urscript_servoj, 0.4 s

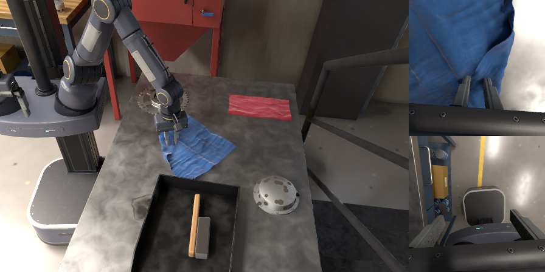R joints -42 31 8 82 -17 84 54, 373 58 245, 0 0 -100, 0 -100 0, 110. L joints 32 17 -28 106 -4 41 -42, 265 532 15, 0 0 -100, 22 -97 0, 22. Torso joints 518. Camera 1137 570 903, -71 7 -70, 5 100 4
servoj([-0.7351, 0.5339, 0.1377, 1.4271, -0.2961, 1.4638, 0.9362]) # right
rq_move(0) # right
servoj([0.5565, 0.3030, -0.4851, 1.8575, -0.0759, 0.7158, -0.7260]) # left
rq_move(205) # left
set_torso([0.518])

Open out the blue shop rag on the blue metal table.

servoj([-0.7350, 0.5334, 0.1376, 1.4281, -0.2961, 1.4632, 0.9362]) # right
servoj([0.5456, 0.2865, -0.4886, 1.8588, -0.0862, 0.7310, -0.7158]) # left
rq_move(198) # left
